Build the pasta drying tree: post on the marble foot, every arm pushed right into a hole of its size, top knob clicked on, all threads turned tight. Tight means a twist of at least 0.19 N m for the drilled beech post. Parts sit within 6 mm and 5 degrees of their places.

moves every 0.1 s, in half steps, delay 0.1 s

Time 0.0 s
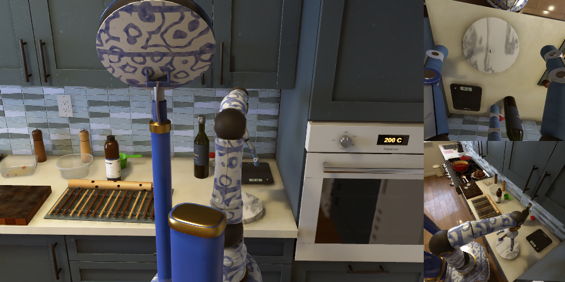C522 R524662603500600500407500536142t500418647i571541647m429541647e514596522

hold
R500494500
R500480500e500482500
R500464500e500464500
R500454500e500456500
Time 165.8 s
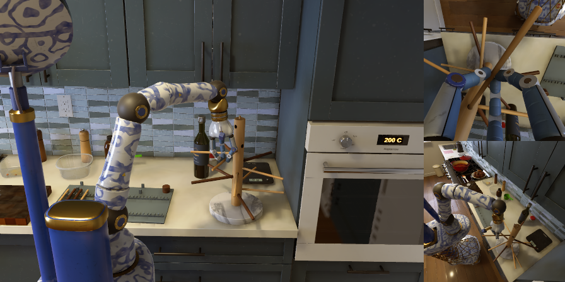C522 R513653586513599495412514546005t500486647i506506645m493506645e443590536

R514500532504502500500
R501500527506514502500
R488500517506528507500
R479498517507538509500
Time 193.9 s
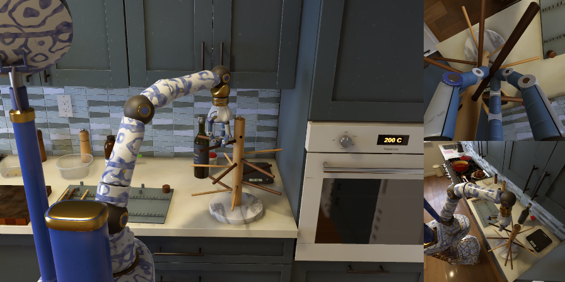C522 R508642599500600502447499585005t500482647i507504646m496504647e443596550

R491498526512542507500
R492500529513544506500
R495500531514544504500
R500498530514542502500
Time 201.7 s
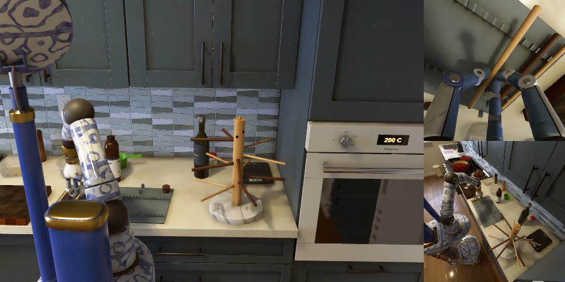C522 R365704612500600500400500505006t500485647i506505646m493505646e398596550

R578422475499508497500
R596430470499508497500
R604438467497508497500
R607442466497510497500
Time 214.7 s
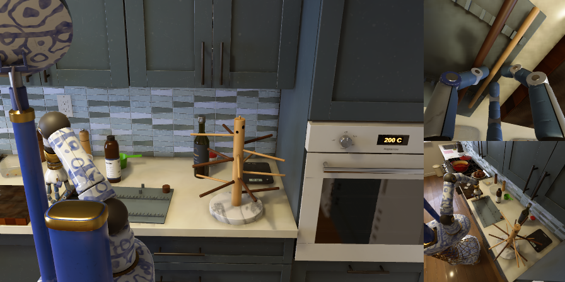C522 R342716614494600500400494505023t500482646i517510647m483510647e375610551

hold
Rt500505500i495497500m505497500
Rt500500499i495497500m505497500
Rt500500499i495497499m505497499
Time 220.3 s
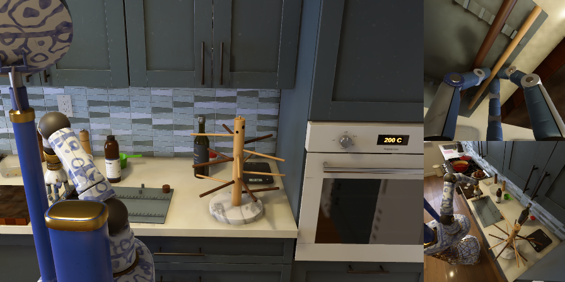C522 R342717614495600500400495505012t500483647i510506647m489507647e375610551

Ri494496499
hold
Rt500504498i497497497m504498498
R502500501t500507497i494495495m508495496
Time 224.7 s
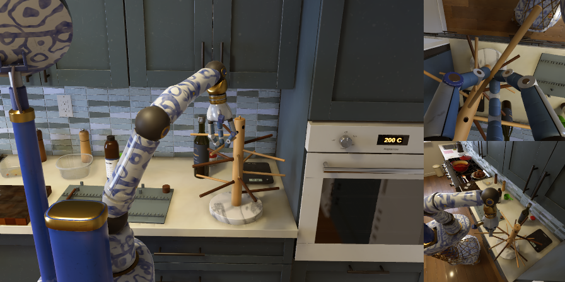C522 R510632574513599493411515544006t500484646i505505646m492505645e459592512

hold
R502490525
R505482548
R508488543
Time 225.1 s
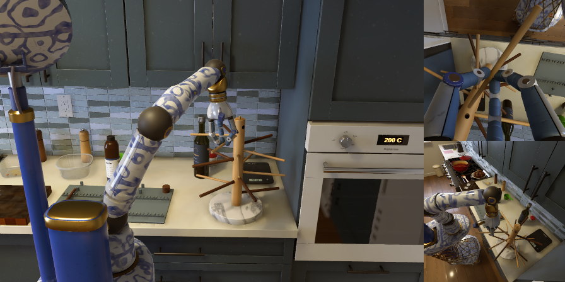C522 R510630579513599494411515544006t500484646i505505646m492505645e463594517

R506496522
R503500508
R503504508
R503504508
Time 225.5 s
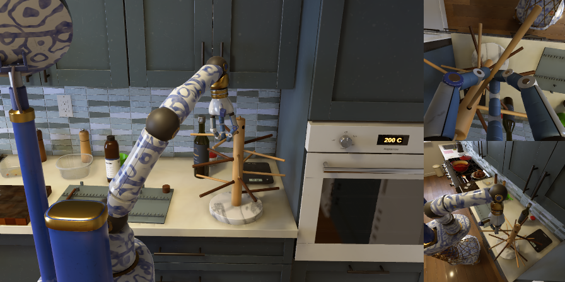C522 R511630582513599493411515544006t500484646i505505646m492505645e466596520

R501502507
R502502505
R502504505
R501504507
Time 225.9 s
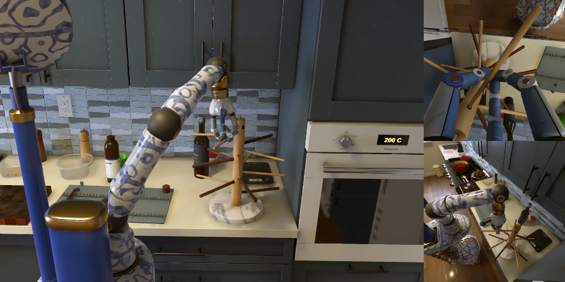C522 R512630583513599493411515544006t500484646i505505646m492505645e467597521

R501504507
hold
hold
hold
R506502511505498498500t500507497i494494496m506496497
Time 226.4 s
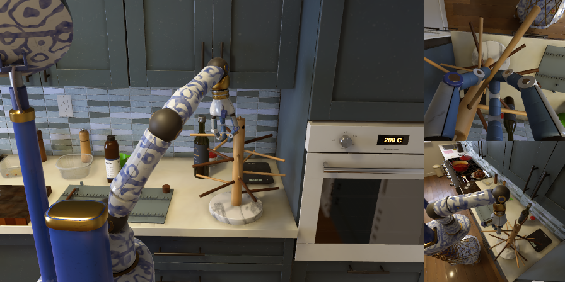C522 R512631584513599494411515544006t500484646i505505646m492505645e467597522

R514504523509498495500t500510496i491493494m509494495
R517504531i490492493
R514502532503502499500
R501500527504512502500
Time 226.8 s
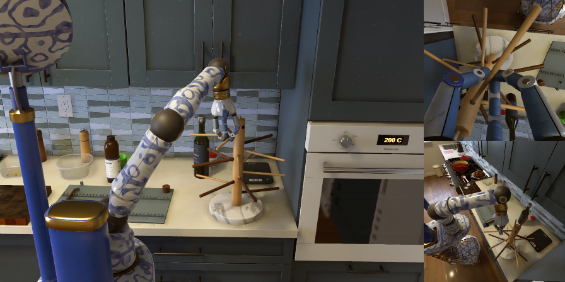C522 R515631589515599497411515544005t500485647i505505646m493505645e470599525

R488500517505524504500
R481500518506534507500t500510495m508495495
R480500522507542509500
R481500524509544510500
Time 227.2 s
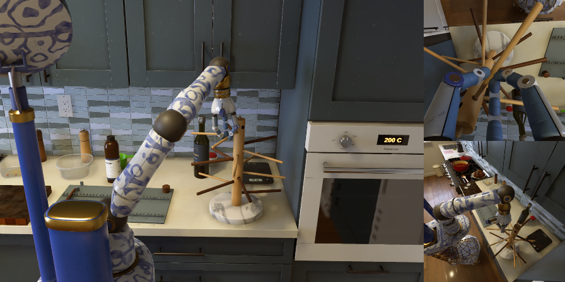C522 R512631593511599498421509560004t500485647i505504646m494504645e470600529

R483500525509544510500
R484500528511544509500e494500513
R485500529512544507500e492496509
R488500528512544507500
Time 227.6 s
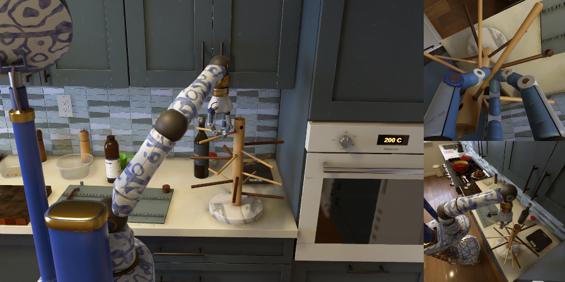C522 R508631599504600503444499583004t500485646i505504646m494504645e470601532

R489500530513544506500
R494500530514544504500
R495500531512544503500
R500500530512544503500
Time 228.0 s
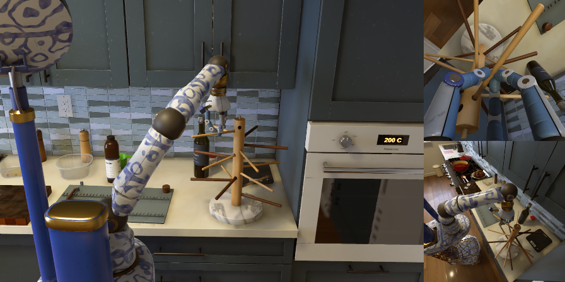C522 R506631605502599512474489596004t500485646i505504646m494504645e469600533

R502500531514544502500
R504500526513538501500
R506502520511532500500
R505502513507518499500t500507497i495495496m504497497
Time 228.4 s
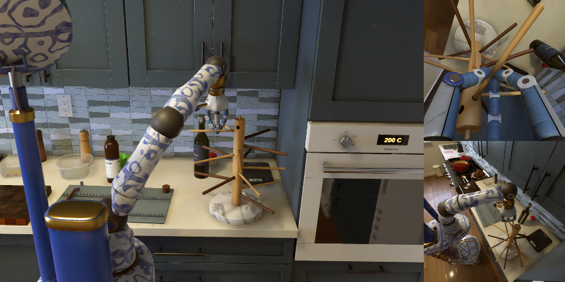C522 R505631611505598519503481598004t500485646i505504646m494504645e467599533

R505500504503506499500t500501499i503501499m496501500
Rt500497500i509504501m491504502
Rt500497500i510504501
Rt500497500i510504501m493504502
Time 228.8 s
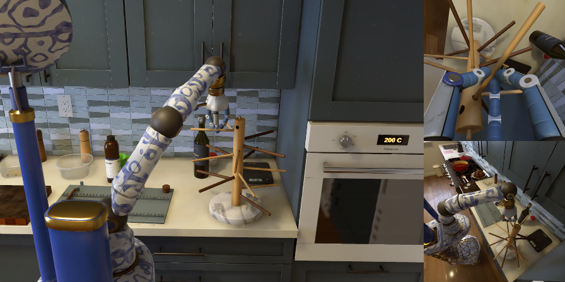C522 R506631612506598520509479597012t500483646i510507646m489507645e467599533

R498498499i506502501
R497486497t500497500i503502500m497502500
R492474494t500498500
R476466494500498504500m498501500
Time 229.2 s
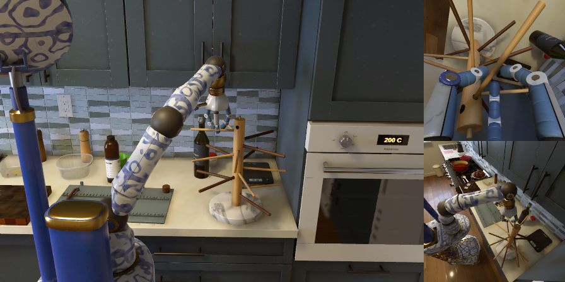C522 R506629612506598521508479597023t500480646i517510647m484510646e467599533

R462464497500498509500
R458468497
R459478500
R472488499499500502500e483490499
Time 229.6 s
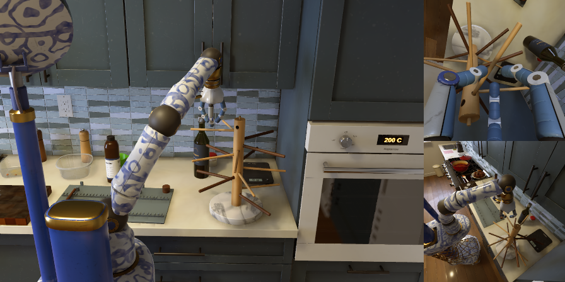C522 R497622611503598521508479597025t500479646i518510646m482510647e464597533

hold
hold
hold
hold
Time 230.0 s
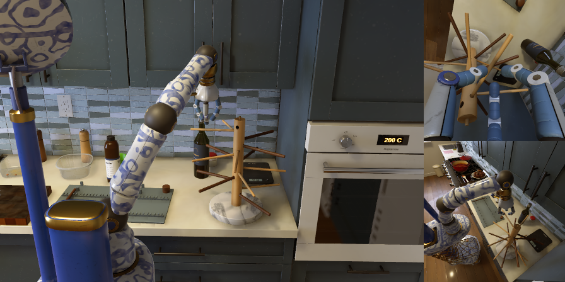C522 R496622611502598521508479597025t500479646i518510646m482510647e462597533

R465502500500494500500
R428506499498486499500
R395506496499480497500
R382508496498474499500e432464466
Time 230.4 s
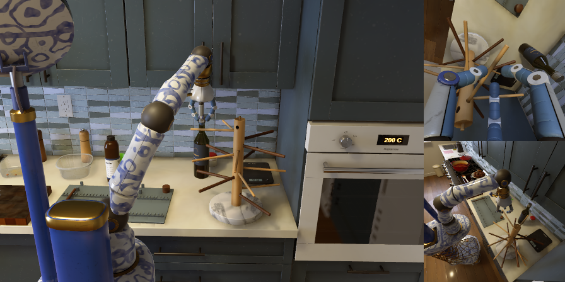C522 R482623611501598520500480598025t500479646i518510646m482510647e456592528

R378514495496470498500e427470473
R386516496496470498500e434478480
R427510497498480499500e459488489
R474502500499492502500e488496497
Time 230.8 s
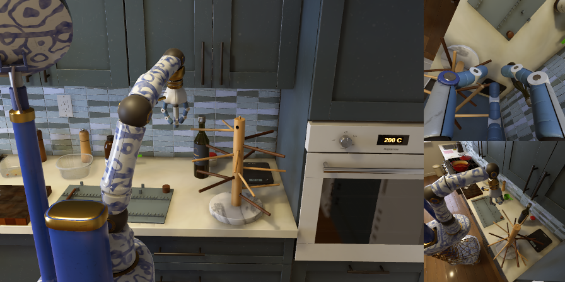C522 R461626610500598518482482597025t500479646i518510646m482510647e442587523

hold
hold
hold
R497498501
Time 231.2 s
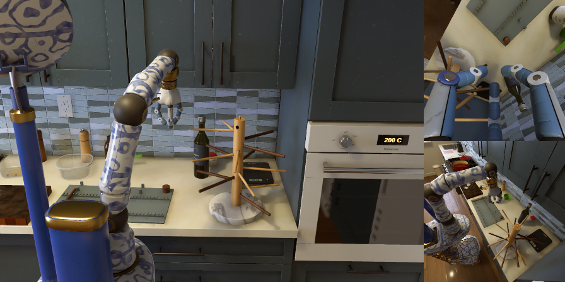C522 R460626610499598518480482596025t500479646i518510646m482510647e442587523

R490494502502496496500
R478490506505492493500
R465486511506490492500e481494494
R452484514507488490500e479496493
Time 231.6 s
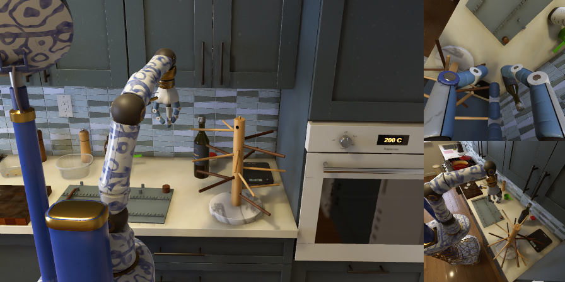C522 R456625611501598520476481595025t500479646i518510646m482510647e439586523

R442482518510484487500e469494491
R425484522510480482500e457494492
R413492525509476480500e451494496
R400502529507472479500e445496500
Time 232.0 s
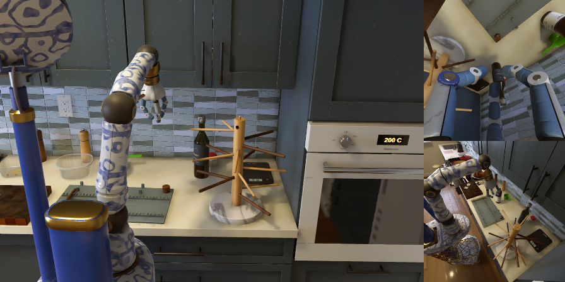C522 R443622616509596526462479590025t500479646i518510646m482510647e430585521

R392514532505470478500
R383530532502468479500e438500512
R378546534501466478500e442504518
R377566532496464479500e443508525
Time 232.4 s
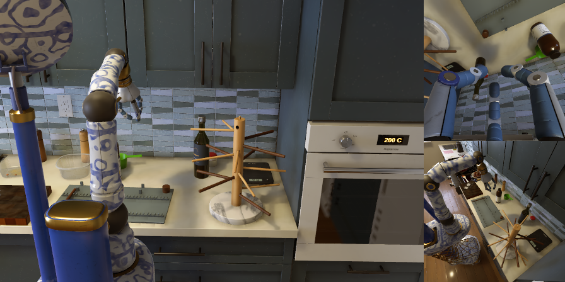C522 R419627623518593532439485578025t500479646i518511646m482510647e416585524

R377586527493462482500e444512533
R379606522489462484500e448516539
R385620513486462487500e455518544
R392630503482462490500e461520549
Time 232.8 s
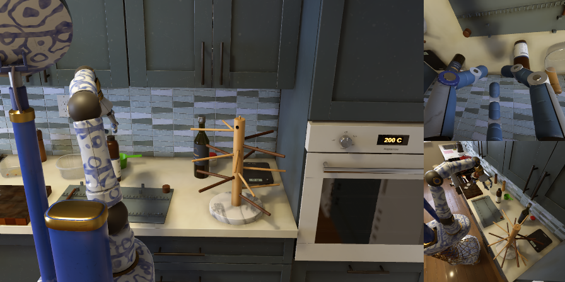C522 R393648628523593530419501559025t500479646i518511646m482510647e404588533

R400634494480462496500e469524552
R408634482480464500500e477526553
R416626472479468504500e486524553
R424616465479470508500e492524553
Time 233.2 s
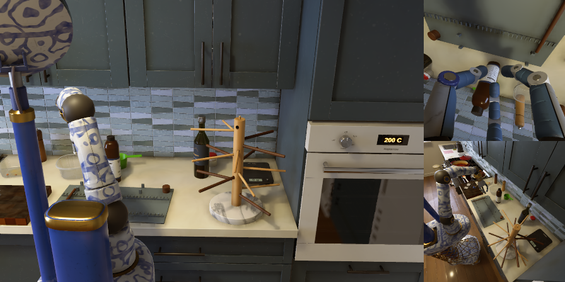C522 R372677625520596522407511535025t500479646i518511646m482510647e398594545

R431602459480474511500e498524549
R437586455481476514500e504522545
R445570456481480514500e508520541
R452556460483482514500e508518536
